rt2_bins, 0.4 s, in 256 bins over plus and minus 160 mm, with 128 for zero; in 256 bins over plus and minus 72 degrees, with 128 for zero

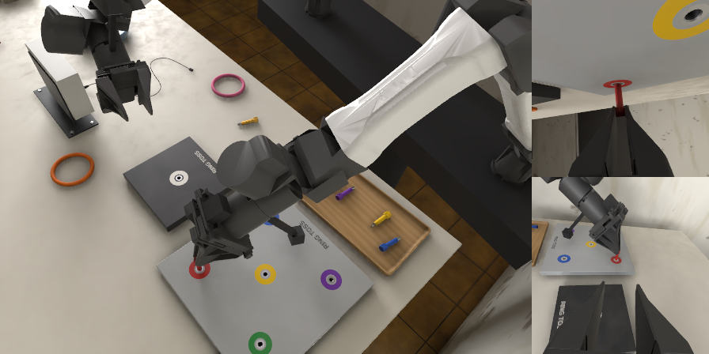R 612 -62 967, 8 93 -36, 99 -4 9, 36. L 622 164 852, 80 -17 -58, 23 97 2, 11. Camera 687 411 1406, -34 -48 -81, -85 53 4

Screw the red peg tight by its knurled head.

0 128 128 128 128 128 128 134 130 131 128 127 129 68 236
